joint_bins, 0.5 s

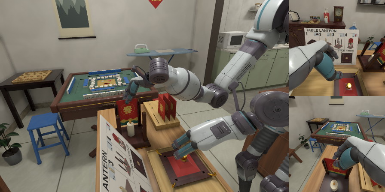R joints 44 3 -12 95 -36 -102 99, 800 -263 210, 51 -4 -86, -6 -100 1, 0, tips 22 47 153, 34 66 155, 9 67 154. L joints 42 45 -39 120 31 -65 78, 663 111 208, 14 -53 -84, -97 -24 -1, 57, tips 22 -20 153, 30 -97 154, 5 -97 154. Torso joints 539. Camera 888 447 576, -22 -87 -44, -97 26 -3

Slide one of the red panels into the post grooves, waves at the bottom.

124 127 129 124 127 135 133 0 127 122 130 129 132 129 129 131 129 128 128 128 128 128 128 128 123 128 128 128 128 128 128 128 128 128 128
